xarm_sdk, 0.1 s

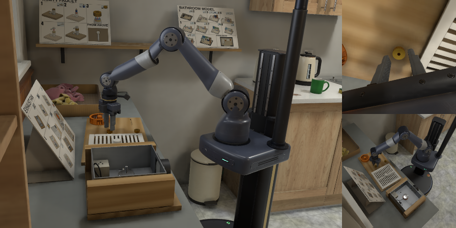R 439 -410 49, 0 0 -100, -15 99 0, 37. Base. Camera 1081 910 593, -57 -76 -31, -81 59 6
arm.set_servo_cartesian([438.9, -409.7, 49.2, -179.7, 0.1, -171.6])
arm.set_gripper_position(289)
base.move(0.0, 0.0, 0.0)

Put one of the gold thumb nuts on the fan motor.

arm.set_servo_cartesian([439.1, -409.4, 38.4, -179.8, 0.0, -171.5])
base.move(-0.3, -0.1, 0.0)
